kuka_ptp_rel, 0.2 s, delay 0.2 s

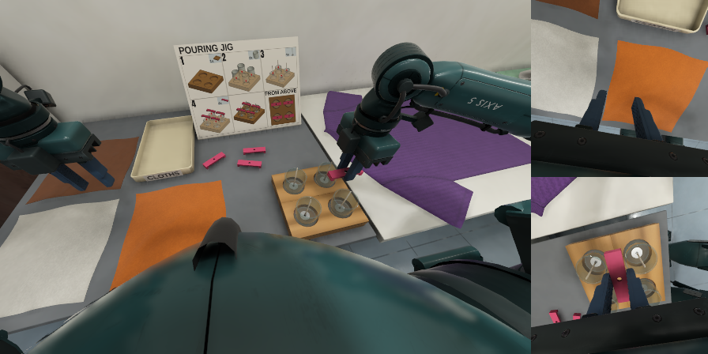R joints 85 68 -75 132 -84 99 -28, 328 -253 133, -1 0 -100, -100 -3 1, 22. L joints 106 67 -95 120 100 -96 53, 381 280 162, 0 0 -100, 0 -100 0, 39. Torso joints 305. Base. Head -12 52. Camera 103 -15 446, 61 -12 -78, -20 -98 0

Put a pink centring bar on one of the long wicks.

R: PTP_REL {A1 -0.51, A2 1.67, A3 0.27, A4 2.65, A5 0.24, A6 -0.70, A7 0.95}
R: GRIP(15.7)
